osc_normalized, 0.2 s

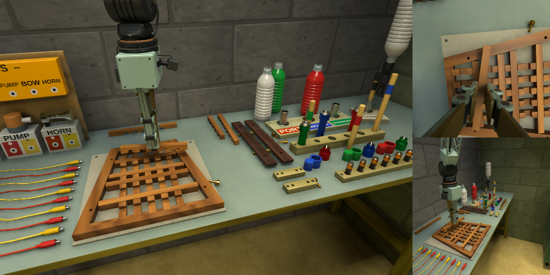R 762 -368 86, 1 -1 -100, -98 22 -1, 15. Base. Camera 152 -356 429, 84 -23 -50, -27 -96 -2

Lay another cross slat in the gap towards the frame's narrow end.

[-0.083, 0.107, -0.051, -0.002, -0.006, 0.195, 1.00, 0.000, 0.000, 0.000]
